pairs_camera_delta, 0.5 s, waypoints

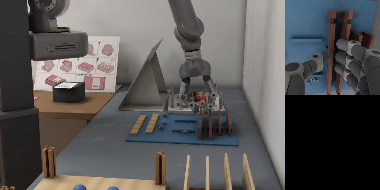R 209 42 1469, 17 96 20, 97 -14 -18, 12, tips 0 -19 176, 30 17 178, 0 16 178, -30 17 178. Base. Camera 453, -1 -97 -23

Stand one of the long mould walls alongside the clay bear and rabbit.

position x=-3 y=+17 z=+3 rotation rx=+0.2 ry=+0.6 rz=-0.3 grip=+1 thumb thumb_x=+0 thumb_y=+0 thumb_z=+1 index index_x=+0 index_y=+0 index_z=+0 middle middle_x=+0 middle_y=+0 middle_z=+0 ring ring_x=+0 ring_y=+0 ring_z=+0 | base forward=+0 left=+0 turn_left=+0.0
